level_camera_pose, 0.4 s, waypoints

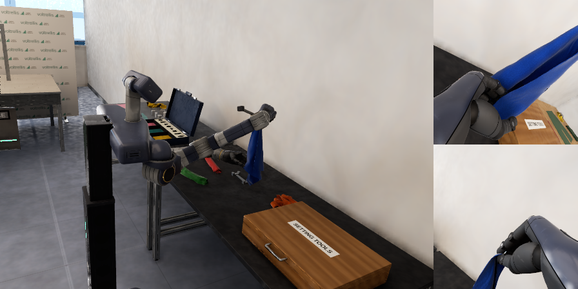R 256 458 1629, 4 65 76, 45 -69 57, 0, tips 14 40 125, 21 51 126, 4 48 126, -13 47 121, -28 48 110. L 200 709 1642, 43 9 -90, -90 0 -44, 24, tips 15 -27 124, 21 -67 125, 4 -66 126, -13 -67 121, -28 -69 109. Base. Camera 1799, 3 35 94, 100 -8 0
R564614657504565576545431557000t500500500i500500500m500500500r500500500l500500500 L550677661543509410410500456024t500500500i500500500m500500500r500500500l500500500 B500500500

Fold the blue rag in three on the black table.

R564614657504565576545431556000t503523490i498486494m501493496 L550677661544509411410500456013t500495500i500505500m500507500r500506500l500507500
